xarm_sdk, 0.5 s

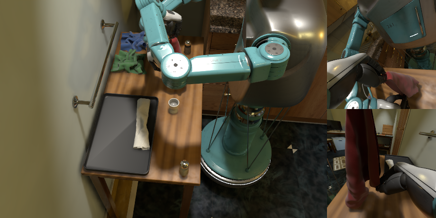R 449 9 128, -57 10 -82, 17 98 0, 0, tips 15 43 124, 23 50 126, 3 45 124. L 413 15 327, 0 0 -100, 64 77 -1, 0, tips 15 -44 123, 21 -56 125, 4 -54 124. Base. Camera 283 951 1107, 10 -58 -81, -98 -18 0
right.set_servo_cartesian([448.5, 9.2, 127.5, 179.8, -35.1, 170.0])
right.set_gripper_position(0)
right.move_thumb(14.7, 43.3, 124.3)
right.move_index(23.0, 49.8, 125.5)
right.move_middle(2.9, 44.8, 124.4)
left.set_servo_cartesian([413.4, 15.5, 327.4, -179.7, 0.0, 140.2])
left.set_gripper_position(0)
left.move_thumb(14.9, -44.2, 122.9)
left.move_index(21.4, -56.4, 125.2)
left.move_middle(3.7, -53.9, 124.1)
base.move(0.0, 0.0, 0.0)

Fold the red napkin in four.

right.set_servo_cartesian([448.5, 9.2, 127.4, 179.8, -35.1, 170.0])
right.move_thumb(17.7, 69.2, 112.3)
right.move_index(18.4, 31.5, 116.8)
right.move_middle(4.9, 39.0, 120.2)
left.set_servo_cartesian([413.6, 15.4, 327.5, -179.7, 0.0, 140.2])
left.move_thumb(16.1, -51.0, 120.6)
left.move_index(20.7, -48.5, 122.2)
left.move_middle(3.9, -52.1, 123.2)
